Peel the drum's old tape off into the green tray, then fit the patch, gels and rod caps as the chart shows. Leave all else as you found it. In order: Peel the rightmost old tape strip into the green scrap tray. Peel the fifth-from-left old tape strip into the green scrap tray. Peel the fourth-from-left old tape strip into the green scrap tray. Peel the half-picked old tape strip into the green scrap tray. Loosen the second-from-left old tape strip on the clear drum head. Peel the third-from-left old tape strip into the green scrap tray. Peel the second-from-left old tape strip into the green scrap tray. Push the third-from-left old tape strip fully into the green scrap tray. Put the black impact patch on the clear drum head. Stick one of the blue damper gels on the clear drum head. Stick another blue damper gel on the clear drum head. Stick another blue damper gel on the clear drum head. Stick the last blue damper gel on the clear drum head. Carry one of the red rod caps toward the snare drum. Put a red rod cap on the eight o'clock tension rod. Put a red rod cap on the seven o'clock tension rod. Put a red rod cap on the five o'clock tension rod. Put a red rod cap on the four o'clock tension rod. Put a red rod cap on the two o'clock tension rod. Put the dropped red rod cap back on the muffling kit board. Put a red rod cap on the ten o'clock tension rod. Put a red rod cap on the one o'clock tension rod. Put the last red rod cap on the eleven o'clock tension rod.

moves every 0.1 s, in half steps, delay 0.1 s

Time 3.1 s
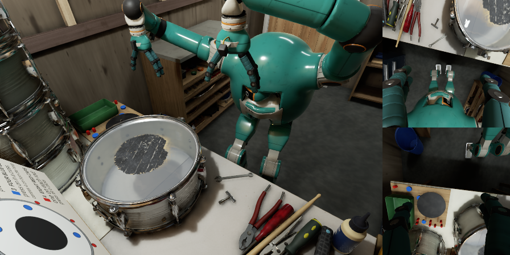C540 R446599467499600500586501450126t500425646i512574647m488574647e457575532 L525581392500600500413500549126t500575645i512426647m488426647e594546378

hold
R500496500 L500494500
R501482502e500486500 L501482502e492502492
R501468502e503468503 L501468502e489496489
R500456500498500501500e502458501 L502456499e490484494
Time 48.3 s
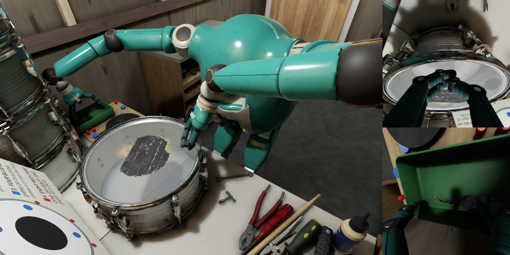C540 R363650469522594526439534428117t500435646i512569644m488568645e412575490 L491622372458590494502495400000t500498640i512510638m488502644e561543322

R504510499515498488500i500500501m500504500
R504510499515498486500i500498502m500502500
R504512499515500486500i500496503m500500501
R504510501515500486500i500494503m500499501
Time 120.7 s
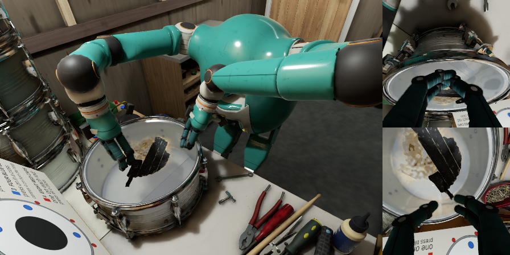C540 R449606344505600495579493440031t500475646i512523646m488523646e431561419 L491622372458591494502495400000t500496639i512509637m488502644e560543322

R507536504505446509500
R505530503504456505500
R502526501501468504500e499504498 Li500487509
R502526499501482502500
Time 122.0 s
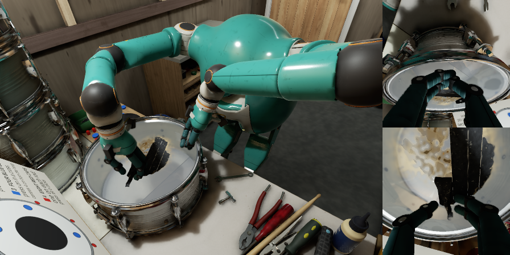C540 R451620346500600500598500478028t500477646i512522646m488522646e431567418 L491622372458591495501495400000t500495639i512509637m488502644e561543322

Rt500505500i500496500m500496500
R499502496t500505500i500496500m500496500
Rt500505500i500496500m500496500
Rt500505500i500496500m500496500
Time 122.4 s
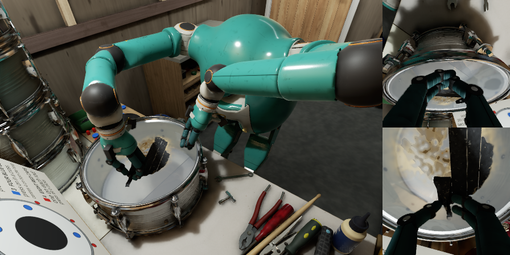C540 R452620346500600500598500478017t500483645i512517646m488517646e431567418 L491622372458591495501495400000t500495639i512509637m488502644e561543322

Rt500505500i500496500m500496500
Rt500505500i500496500m500496500
Rt500506499i500496500m500496500
Rt500506499i500496500m500496500
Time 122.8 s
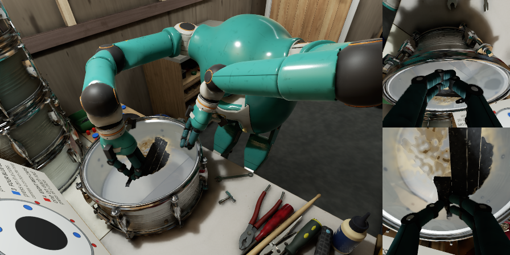C540 R452620346500600500598500478008t500488646i512513646m488513646e431567418 L491622372458591495501495400000t500495639i512509637m488502644e561543322

Rt500505500i500496500m500495500
Rt500505500i500496500m500495500
Rt500505500i500496500m500494500
Rt500506499i500496500m500494499
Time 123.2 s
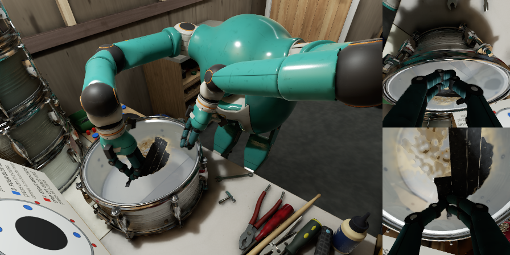C540 R452619346500600500598500478000t500492646i512509646m488510647e431567418 L491622372458591495501495400000t500495639i512509637m488502644e561543322

Rt500501499i500495500m500493499
Rt500501499i500495500m500492499
Ri500495500
Rt500504498i500499499m500496498
Rt500509497i500496498m500493497
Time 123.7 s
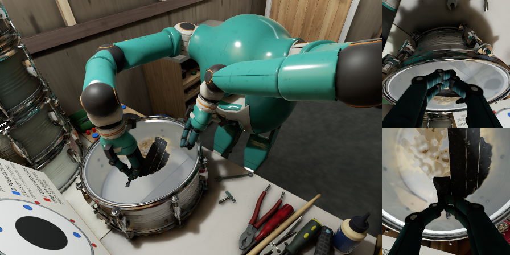C540 R452619346500600500598500478000t500492646i512504647m488506648e431567418 L491622372458591495501495400000t500495639i512509637m488502644e561543322

R495500497500506500500t500513495i500493497m500490495
R495492495499514498500t500513494i500492496m500488494
R494482493499522496500
R495474491498528494500i500493497m500491496
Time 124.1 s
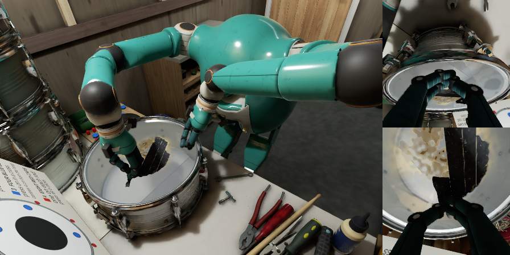C540 R452618345501600499596499471000t500499644i512502646m488502646e431567418 L491622372458591495501495400000t500495639i512509637m488502644e561543322

R495470491498530492500
R495470491498532492500t500507497
R496474493498534494500
R496476493499536496500
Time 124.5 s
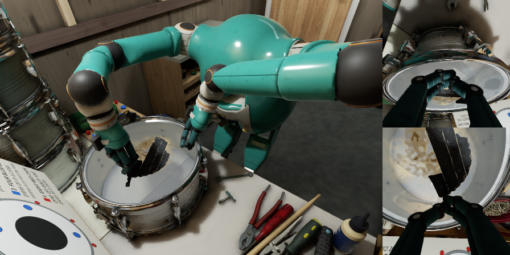C540 R451611344506600496584493447000t500500644i512502646m488502646e431564418 L491622372458591495501495400000t500495639i512509637m488502644e561543322

R496476495499534496500t500495502i500502501m500502501
R497478497497534497500e494482510
R497478497497534497500i500502500m500502500
R497478497497534497500i500501500
